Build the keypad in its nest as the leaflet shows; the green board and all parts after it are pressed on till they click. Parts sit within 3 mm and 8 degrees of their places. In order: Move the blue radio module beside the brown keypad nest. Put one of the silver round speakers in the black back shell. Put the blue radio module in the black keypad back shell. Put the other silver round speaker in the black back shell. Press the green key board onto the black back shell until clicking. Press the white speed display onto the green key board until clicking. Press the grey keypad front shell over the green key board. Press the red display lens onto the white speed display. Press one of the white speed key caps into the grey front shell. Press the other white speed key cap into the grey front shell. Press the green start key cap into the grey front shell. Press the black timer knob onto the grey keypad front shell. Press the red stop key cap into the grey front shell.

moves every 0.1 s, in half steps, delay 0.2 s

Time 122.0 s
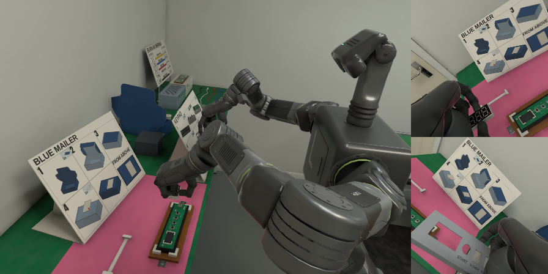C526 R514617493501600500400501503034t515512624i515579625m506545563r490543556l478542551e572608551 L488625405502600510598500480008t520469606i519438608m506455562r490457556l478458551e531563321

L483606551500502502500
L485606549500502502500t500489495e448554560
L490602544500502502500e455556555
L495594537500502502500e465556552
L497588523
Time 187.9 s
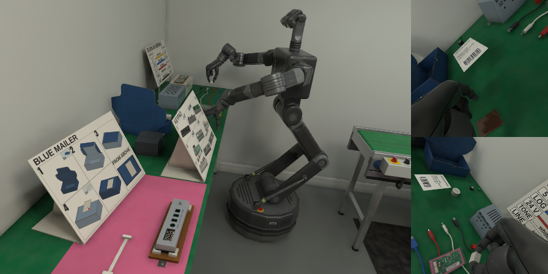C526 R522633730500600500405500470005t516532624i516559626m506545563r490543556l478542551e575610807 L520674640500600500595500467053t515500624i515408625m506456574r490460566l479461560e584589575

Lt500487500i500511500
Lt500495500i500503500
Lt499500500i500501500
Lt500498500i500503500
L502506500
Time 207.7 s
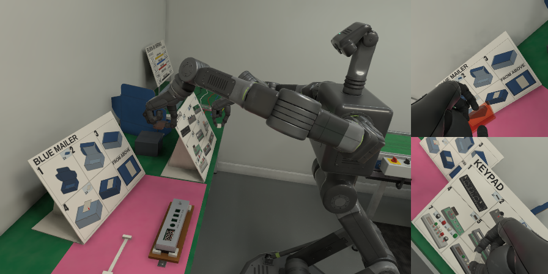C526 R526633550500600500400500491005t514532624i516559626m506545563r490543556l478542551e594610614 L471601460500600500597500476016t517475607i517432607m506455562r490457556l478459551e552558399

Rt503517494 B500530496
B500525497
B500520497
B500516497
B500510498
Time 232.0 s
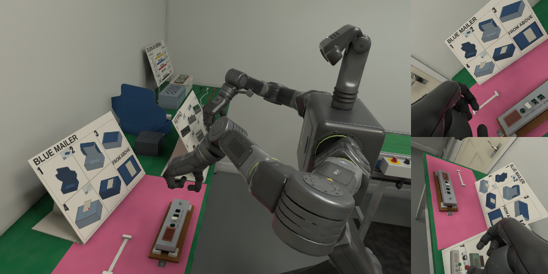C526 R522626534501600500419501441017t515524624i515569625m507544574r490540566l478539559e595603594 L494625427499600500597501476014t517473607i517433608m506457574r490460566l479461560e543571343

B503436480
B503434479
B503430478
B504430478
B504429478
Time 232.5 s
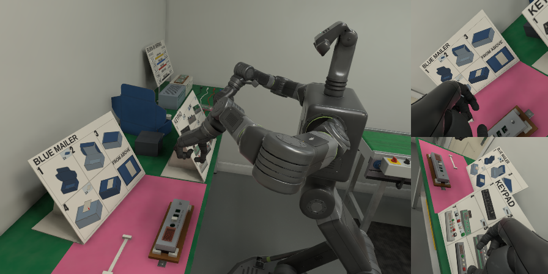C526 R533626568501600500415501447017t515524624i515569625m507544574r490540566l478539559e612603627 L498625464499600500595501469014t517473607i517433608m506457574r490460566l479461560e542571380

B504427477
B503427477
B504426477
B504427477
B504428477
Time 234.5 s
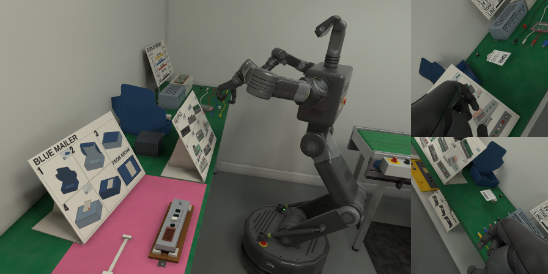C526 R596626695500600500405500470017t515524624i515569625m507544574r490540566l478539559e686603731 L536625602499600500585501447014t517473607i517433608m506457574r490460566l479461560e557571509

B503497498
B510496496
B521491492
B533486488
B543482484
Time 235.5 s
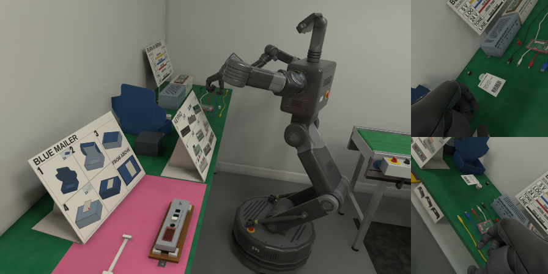C526 R586626728500600500403500477017t515524624i515569625m507544574r490540566l478539559e680603757 L519625640499600500580501440014t517473607i517433608m506457574r490460566l479461560e532571546

B563473477
B559474478
B554476479
B546480482
L505496496500500500500 B537485486
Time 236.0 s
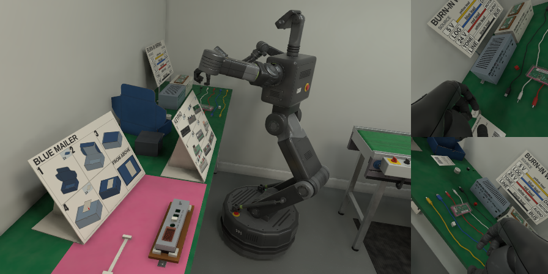C526 R578627765501600500401501486017t515524624i515569625m507544574r490540566l478539559e674603783 L503625684499600500574500433014t517473607i517433608m506457574r490460566l479461560e510571585

B527489490
B516493494
hold
L502498493
hold
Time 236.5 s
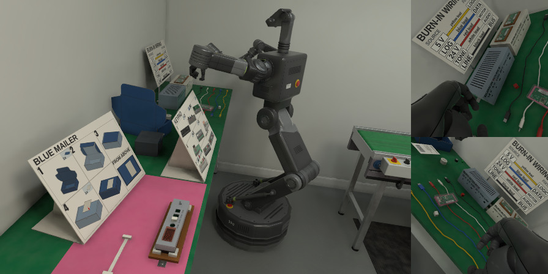C526 R576627775501600500401500489017t515524624i515569625m507544574r490540566l478539559e673603793 L499625697499600500572500431014t517473607i517433608m506457574r490460566l479461560e501571601

hold
hold
hold
hold
hold
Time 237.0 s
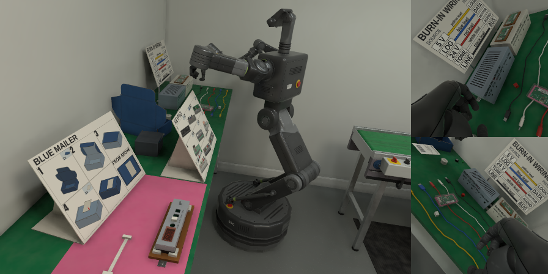C526 R576626775501600500401501489017t515524624i515569625m507544574r490540566l478539559e672603793 L499625696499600500573500431014t517473607i517433608m506457574r490460566l479461560e502571601

hold
Li500500501
Lt500504506i498494508
Lt501517515i497480516
Lt500530516i498468514
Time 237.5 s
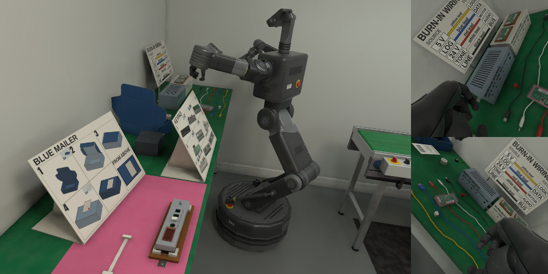C526 R576626775500600500401500489017t515524624i515569625m507544574r490540566l478539559e672603793 L499625695499600500572500431015t517474608i517431611m506457574r490460566l479461560e502571601

Lt501531510i500473507
Lt499523502
Lt498511499i501494499
Lt497504499i500497499
hold
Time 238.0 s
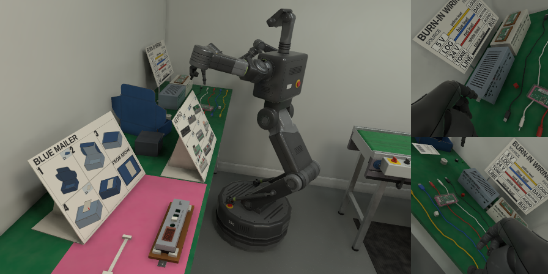C526 R576626775500600500401500489017t515524624i515569625m507544574r490540566l478539559e672603793 L499625695499600500573500431071t515512623i515395624m506457574r490460566l479461560e502571601

hold
R493506493500494500500t500499500i500501500 L480504496503488500500t500496501i500505501
R484516485500488500500 L459512491503476500500t500490501i500511501
R477524478500482500500 L444518489506466500500t500489501i500511501
R476526473500480500500 L440520490506464500500t500488500i500512500
R477526472500480500500 L437524490506462500500t500488500i500513500
R477526472500480500500 L440526490506462500500t500488500i500513500
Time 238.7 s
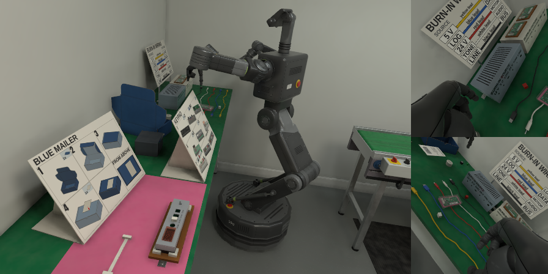C526 R572631771501600500402501478018t515524624i515570625m507544574r490540566l478539559e668606793 L490628694499600503585502447053t516500624i515408625m506457574r490460566l479461560e501573601

R477526472500480500500 L441524489507460502500t500487500i500513500
R477526472501480501500 L441520489507460502500t500488500i500512500
R479526471501480501500 L441518489507460502500t500490500i500510500
R480526472500480500500 L441518489506460500500t500491500i500505500e492496521
R479524471500480500500 L444518489507462502500t500502500i500501500
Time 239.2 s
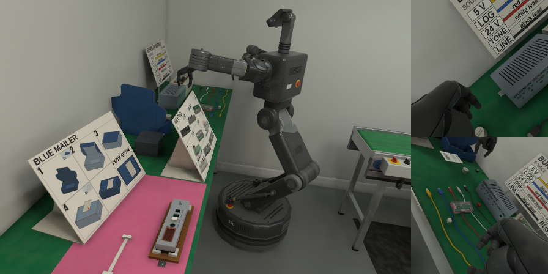C526 R566638764501600501408501461018t515524624i515570625m507544574r490540566l478539559e660611794 L474634692498600508598504479025t515482624i515428625m506457574r490460566l479461560e499575604

R477526472500478500500 L445518487507462502500t500497499i500506499m500500499r500500499l500500499
R479526471500478500500 L447520486506460500500t500499500i500502500m500500501r500500501
R482528471499480501500 L446520485506460500500t500497500i500502500m500500501r500500501
R479528471499480501500 L446520485507462502500t500491499i501507499m500500499r500500499l500500499
R476528471500480500500 L444520483507462502500t499500500i500499500m500499500r500500499l501500500
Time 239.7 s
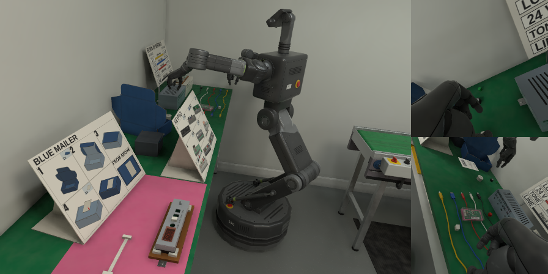C526 R560645757501600500416501445018t515524624i515570625m507544574r490540566l478539559e651616793 L459640689494599512599504513018t515478624i515432625m506457574r490460566l478461559e497575610

R475528469501480501500 L446520485506460500500t500495499i500505499m500500499
R476530468501480501500 L447520486506460500500t500502501i499496501m500500501r500500501l500500501
R476532468500480500500 L445522490507460502500
R475532466500480500500 L441526491507462502500
R473532468500480500500 L434538490506464500500e488514552
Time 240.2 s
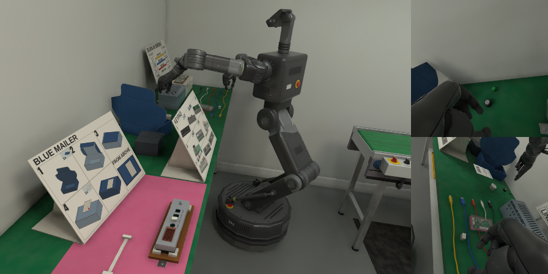C526 R553652749501600501427501431018t515524624i515570625m507544574r490540566l478539559e641621790 L445646686489598515589503546015t515475624i515433625m506457574r490460566l479461559e495578617

R473528468500480500500 L428546487506464500500
R475528466500480500500 L430550485504472502500
R475528463500480503500 L433550485504478502500
R476530465500480503500 L443548487501488501500
R476530468500480500500 L448544490501494501500
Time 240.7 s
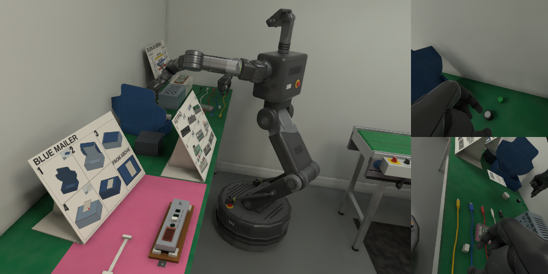C526 R547660742501600501439501421018t515524624i515570625m507544574r490540566l478539559e630625786 L428656684486598516574500567016t515475625i515432626m506457574r490460566l478461560e492584630

R481536476500484500500 L455544492
R488538484500490500500e481510485 L458544492
R496534493 L465538494
R501522499 L473528497
R504512502 L486514499
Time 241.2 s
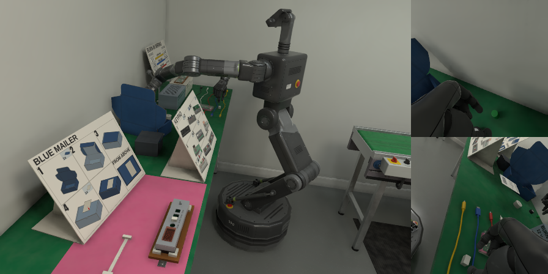C526 R541669736501600501450501413018t515524624i515570625m507544574r490540566l478539559e624629782 L415669682485597516571499570016t515475625i515432626m506457574r490460566l478461560e492593639

hold
hold
R503498500
hold
hold
hold
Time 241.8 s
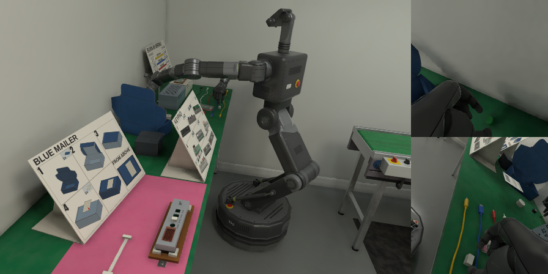C526 R541671736501600501450501413018t515524624i515570625m507544574r490540566l478539559e624629781 L412672682484597516571500570016t515475625i515432626m506457574r490460566l478461560e493595642

R504496502 L504496502
hold
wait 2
R499508499 L493508501
R499520499501498501500 L486518502
R499528496 L490528501
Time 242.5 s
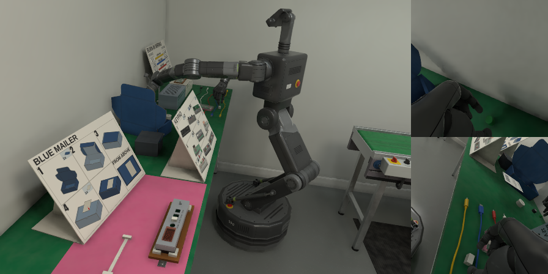C526 R541672736501600501450501413018t515524624i515570625m507544574r490540566l478539559e624629781 L412672682484597517571500570016t515475625i515432626m506457574r490460566l478461560e493596642

R500526497499498501500 L499524501499500501500
R502516496 L503514500
hold
hold
R503498500
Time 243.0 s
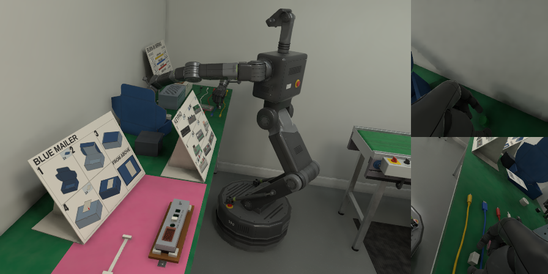C526 R541677735500600500451500413018t515524624i515570625m507544574r490540566l478539559e624632780 L410677682484597516571500570016t515475625i515432626m506457574r490460566l478461560e494600647

hold
R504500502
R504500502
R504502504
R503500503
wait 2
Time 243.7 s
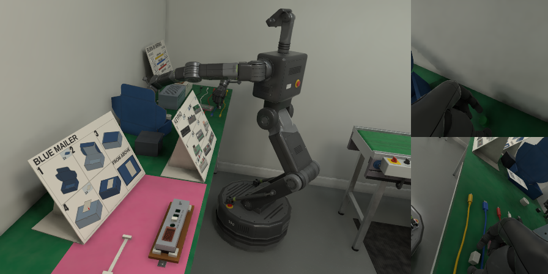C526 R541678736500600500451500413018t515524624i515570625m507544574r490540566l478539559e624632780 L410677682484597516571500570016t515475625i515432626m506457574r490460566l478461560e494600647

Rt500505500i500495500 Lt500493500i500506500
Rt500510500i500490500
Rt500511500i501489500 Lt500493500i500506500
Rt500503500i500496500 Lt500494500i501506500
Rt501504499i501495499m500500499r500500499 Lt500495500i501506500
Rt502511496i502489496m500500497r500500497l500500498
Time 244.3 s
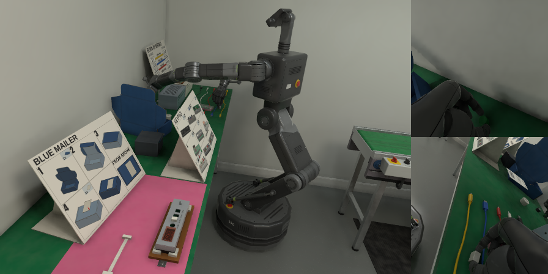C526 R541677736500600500451500413007t515531624i515562626m507544574r490540566l478539559e624632780 L410677682484597516571500570005t515467625i516439626m506457574r490460566l478461560e494600647

Rt502516494i503485494l501500497 Lt501493497i501507497m500500499r500500499l501500499
Rt501515495m500500497r500500497 Lt501487495i502513495m500500497r500500497l501500497
R503494500t501515495i502485494m500500497r500500497l501501498 L503494500t501485495i502514495
R503486500i502485495m500500497r500500497l500500498 L503488500t501484494i502515494m500500497r500500497l501500497
R504476502m500500497r500500497l500500498 L503476500t502484494i503516494m500500497r500500497l501500497
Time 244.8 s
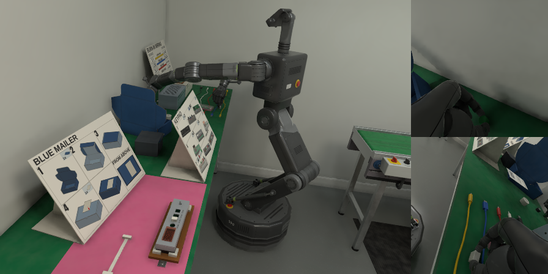C526 R541677736500600500451500413004t515533623i516560625m507544570r490540562l479540556e624632780 L410677682484597516571500570002t515466624i516441626m506457572r490460563l479461557e494600647

R504468502m500500497r500500497l500500498 L503466500i503516494m500500497
R504462502 L503458500t502483494m500500497r500500497l500500498
R504456499m500500497r500501498l500501498 L504454502m500500497r500500497l500500498
R504464499 L504462499
R503478500m500500497r499501498l500501498 L504478499m500500497r500499498l500499498
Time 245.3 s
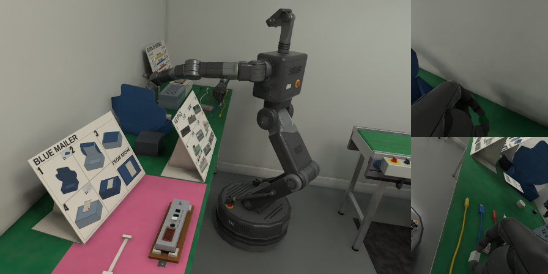C526 R541669736500600500451500413004t515533623i516560625m507544566r491540558l479541553e624629781 L410669682484597516571500570002t515465624i517441625m506456567r490460559l479461553e493595644

L504492499
L503496500m500500497r500499498
Rm500501499r500502499l500501499
R503494500500502500500 L507492502t503484495m500499498r499499499l500499499
R506468503500512500500 L524474503500506500500
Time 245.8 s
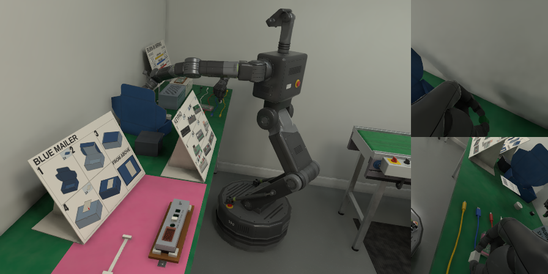C526 R541667736500600500451500413005t515533623i516560625m507545563r490542556l478542551e624628782 L410667682484597516571500570002t515465624i517441625m507456563r491459557l479460552e493594643

R509440510500522500500 L547450504500514500500
R520432522500532500500 L566432505500520500500r500498499l500499500
R531442531500538500500 L579424507500524500500
R538454539500540500500 L587424513500530500500
R539462540500540500500e557476527 L590430521499534499500
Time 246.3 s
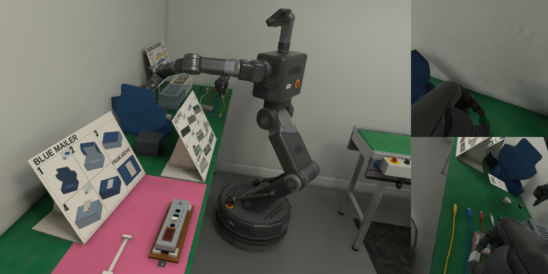C526 R545656739500600500434500425005t515533623i516560625m507545563r490543556l478542551e629624786 L422656683486597518579501561003t516466624i517441625m507455563r490457556l478458551e492584628

R536464543500542500500 L589444524500538497500
R535466541500542500500 L588458526500540497500e515476448
R533468540500540500500 L589466524500542500500
R535470539500540500500t503515496 L589466527500542500500
R535470539500540500500 L587468524500540500500
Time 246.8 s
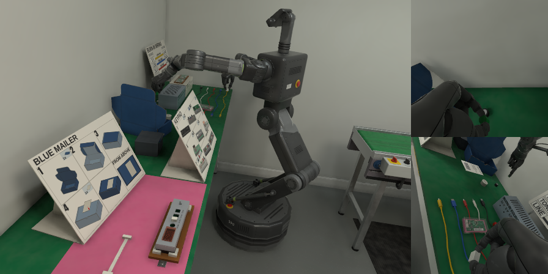C526 R554646750500600500411500455005t515533623i516560625m507545563r490543556l478542551e644618791 L446642689493597521596501529003t516466624i517441625m507455563r490457556l478458551e496577613

R533470540500542500500 L585468525500540497500
R533470540500540500500 L585468525500540497500
R533470540500540500500 L585468525501540499500
R535466541501540499500 L584470524500540500500
R535466541501542499500 L585470523500540500500
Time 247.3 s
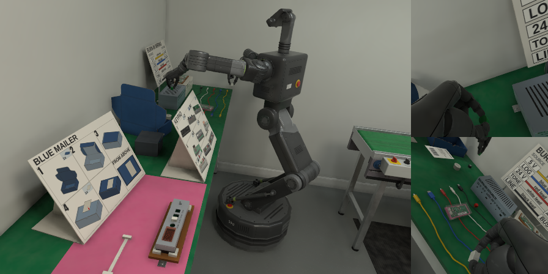C526 R562639760500600500401500489005t516533624i516561625m507545563r490543556l478542551e655614793 L467635695501597523600500495003t516466624i517441625m507455563r490457556l478458551e499576605

R535468541500542500500 L588470526500540500500e508488488
R535470541500540500500 L591470526500540500500
R536468543500540500500 L588470526499540499500
R536466543500540500500 L583470520499540499500
R531472537500534500500 L570474518501534499500
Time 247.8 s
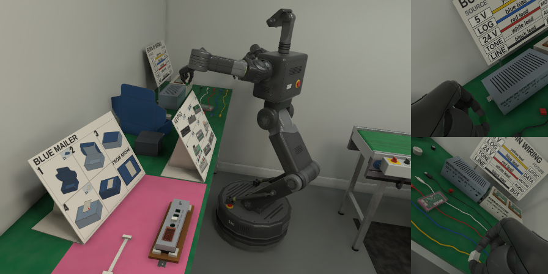C526 R570632770500600500402500521005t516533624i516561625m507545563r490543556l478542551e664609794 L487629700507598521594501465003t516466624i517441625m507455563r490457556l478458551e500574602

R523480528500524497500 L555482513501526499500
R513488515500514497500 L531490507
hold
hold
hold
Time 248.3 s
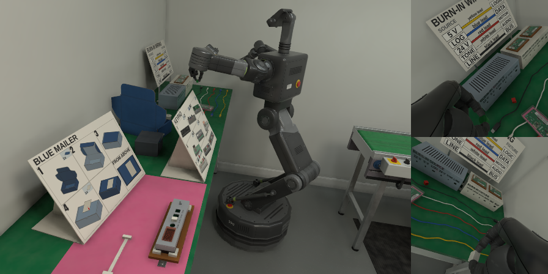C526 R575628776501600500408501540005t516533624i516561625m507545563r490543556l478542551e667606794 L499625702511598519585500448003t516466624i517441625m507455563r490457556l478458551e500573602

Rt501515495
hold
R499500499 L499500499
hold
hold
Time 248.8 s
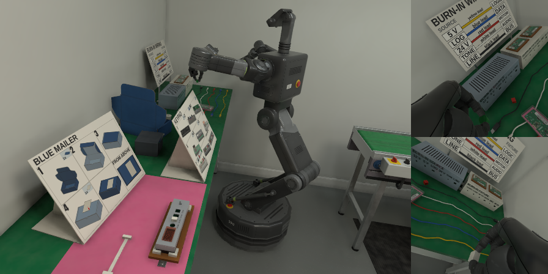C526 R575628776501600500408501539005t516533624i516561625m507545563r490543556l478542551e667606794 L499625702511597519585500448003t516466624i517441625m507455563r490457556l478458551e501573602

L500500500500502500500
hold
hold
B497501502
B490504507
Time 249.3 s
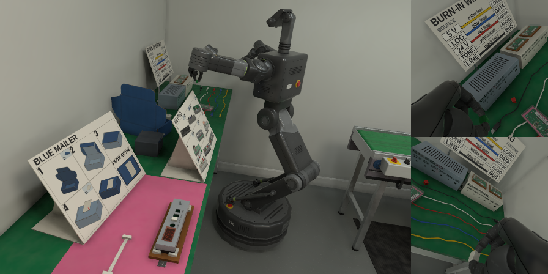C526 R575628775501600500408501539005t516533624i516561625m507545563r490543556l478542551e667606794 L498625702512597519585500447003t516466624i517441625m507455563r490457556l478458551e501573601

B478509515
R505494493501500501500 B466513522
Lt504484495 B455517530
R504494489 B446520535
B440522540
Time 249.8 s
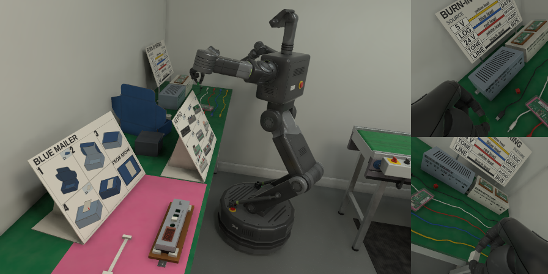C526 R575628761500600500406501534005t516533624i516561625m507545563r490543556l478542551e666606784 L503625683511598519588500453003t516466624i517441625m507455563r490457556l478458551e511574582

B437522542
Lt501484494 B436522543
B436523542
L502498503 B440522540
B447520536
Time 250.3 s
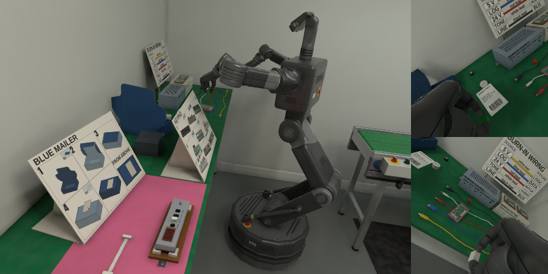C526 R578628724501600500402501520005t516533624i516561625m507545563r490543556l478542551e665606761 L519625636508597521594500466003t518465624i516441625m507455563r490457556l478458551e541573538

B454517531
B464513524
B476509516
B488505508
B496503503
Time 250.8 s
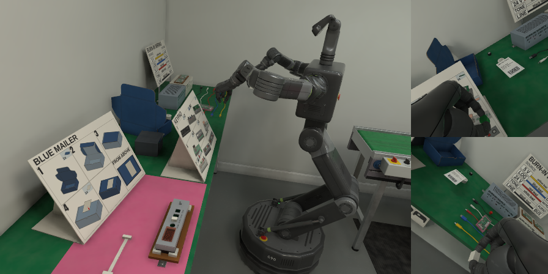C526 R585628698500600500400500510005t516533624i516561625m507545563r490543556l478542551e666606745 L535625605505597522597501476003t518466624i516441625m507455563r490457556l478458551e566573512

Lt500484495 B500505501
B500511502
B500517504
B499523505
B499528506
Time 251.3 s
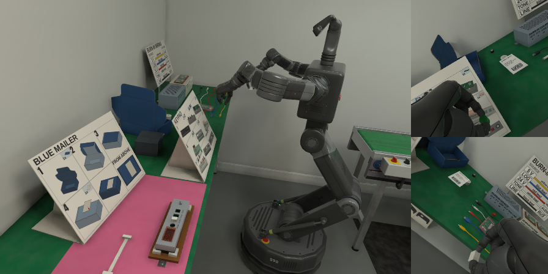C526 R581628694500600500400500509005t516533624i516561625m507545563r490543556l478542551e664606741 L532625600505598521597500477003t517466624i516441625m507455563r490457556l478458551e566573506

B499534507
B499539509
B498543510
B498547511
B498551512
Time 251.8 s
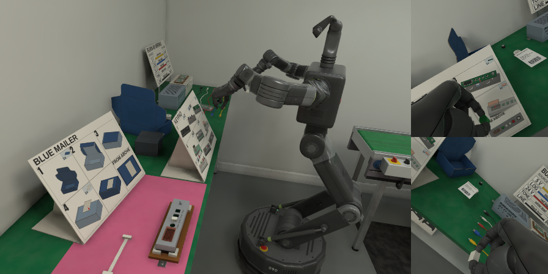C526 R573628677500600500400500506005t516533624i516561625m507545563r490543556l478542551e653606725 L526625582505598522598500479003t517466624i516441625m507455563r490457556l478458551e562573487

B498555513
B497559514
B497562514
B497565514
B497568515
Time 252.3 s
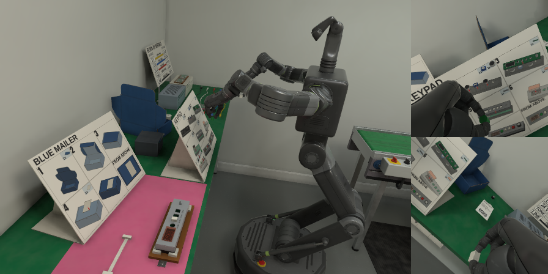C526 R559628646500600500400500501005t516533624i516561625m507545563r490543556l478542551e637606698 L516625549504597522599500484003t517466624i516441625m507455563r490457556l478458551e557573457

B497569516
B497571517
B497572517
B496573517
B496572516
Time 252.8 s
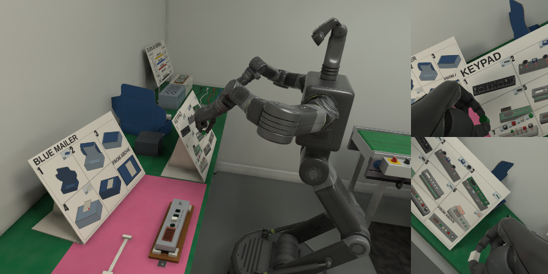C526 R544628607500600500400500496005t516533624i516561625m507545563r490543556l478542551e619606664 L507625508502598522599500490003t517466624i516441625m507455563r490457556l478458551e552573418

B496573516
Lt500484494 B497571516
B497570517
B497569516
B497567515
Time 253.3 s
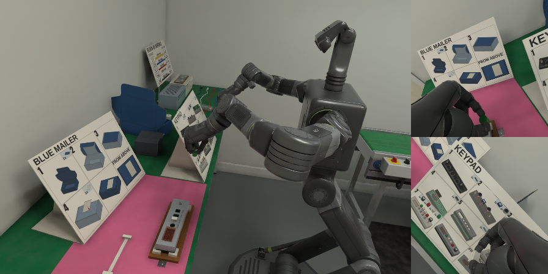C526 R529628562500600500401500489005t516533624i516561625m507545563r490543556l478542551e602606627 L499625461501597522600500496003t516465624i516441625m507455563r490457556l478458551e550573378

B497565515
B497562515
B497558513
B498556512
B498552512
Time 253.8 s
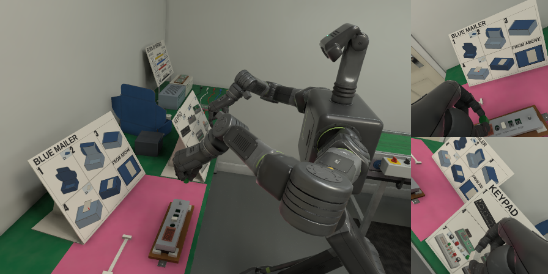C526 R520628526500600500401500484005t516533624i516561625m507545563r490543556l478542551e589606594 L495625423500597522600500501003t516465624i516441625m507455563r490457556l478458551e550573343

B498547511
B498542510
B499538509
B499532507
B499527506
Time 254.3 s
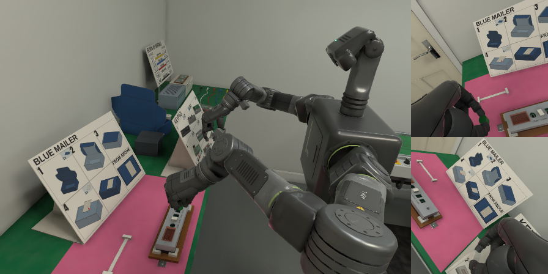C526 R514628500500600500402500480005t516533624i516561625m507545563r490543556l478542551e580606570 L493625397499597522600500505003t516465624i516441625m507455563r490457556l478458551e551573317

B499522505
B499517504
B500512502
hold
hold
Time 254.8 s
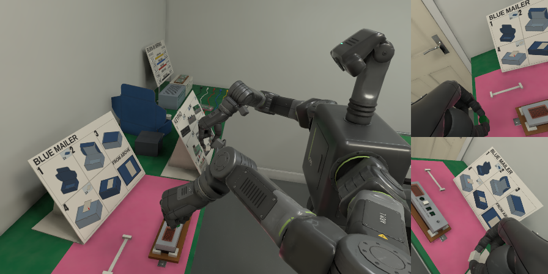C526 R512628490500600500402500479005t516533624i516561625m507545563r490543556l478542551e577606559 L492625386499597522600500506003t516465624i516441625m507455563r490457556l478458551e552573306

hold
hold
hold
hold
L497518523500502500500
